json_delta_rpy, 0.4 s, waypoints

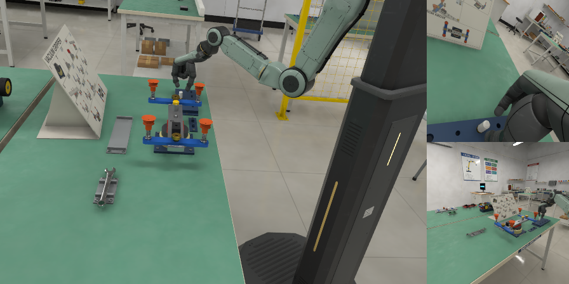R 616 225 874, 2 2 -100, 92 39 3, 16, tips 19 31 149, 20 81 150, 8 53 90, -14 49 79. Base. Camera -626 1004 1432, 69 -54 -48, -56 -82 11

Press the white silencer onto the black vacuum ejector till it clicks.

{"arm": {"position": {"x": -2.2, "y": 5.6, "z": -28.2}, "rotation": {"roll": 0.1, "pitch": -0.1, "yaw": -0.1}, "thumb": {"thumb_x": -0.1, "thumb_y": 0.1, "thumb_z": 0.0}, "index": {"index_x": -0.1, "index_y": 0.4, "index_z": 0.0}, "middle": {"middle_x": 0.0, "middle_y": -0.1, "middle_z": 0.0}, "ring": {"ring_x": 0.0, "ring_y": 0.0, "ring_z": 0.1}}, "base": {"forward": -0.1, "left": 0.0, "turn_left": 0.0}}
